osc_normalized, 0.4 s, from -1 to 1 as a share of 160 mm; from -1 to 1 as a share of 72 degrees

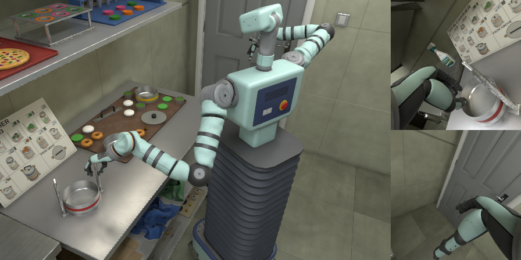R 457 -384 1169, 22 27 -94, 77 -63 0, 81, tips 13 -10 103, 18 89 104, 3 90 105. L 149 704 1014, 11 25 -96, -35 -90 -27, 15, tips 12 -25 104, 17 -53 105, 3 -53 105. Base. Camera -814 947 1884, 65 -49 -57, -58 -82 4

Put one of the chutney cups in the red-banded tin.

[0.000, 0.000, 0.000, 0.000, 0.000, 0.000, -1.00, 0.000, 0.000, 0.000, 0.000, 0.000, 0.000, 0.000, 0.000, 0.000, 0.003, -0.001, 0.404, 0.000, 0.000, 0.000, 0.62, 0.000, 0.000, 0.000, 0.000, 0.000, 0.000, 0.000, 0.000, 0.000, 0.000, 0.000, 0.000]
